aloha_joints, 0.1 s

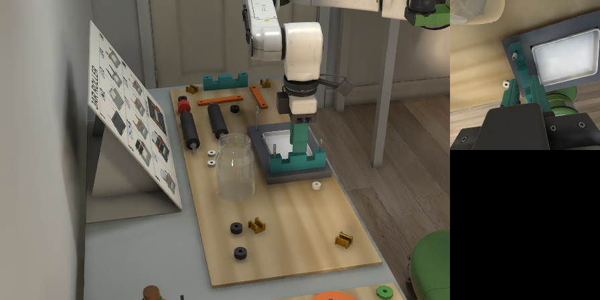R joints 32 89 -92 119 -92 89 -93, 654 163 90, 0 0 -100, 0 -100 0, 22. Torso joints 329. Base. Camera 884 1283 796, -6 -84 -54, -100 8 -3
[0.562, 1.559, -1.605, 2.084, -1.602, 1.550, -1.617, 0.24, 0.329, 0.000, 0.000, 0.000]

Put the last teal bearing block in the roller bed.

[0.603, 1.610, -1.537, 2.091, -1.522, 1.584, -1.354, 0.24, 0.328, 0.000, 0.000, 0.000]
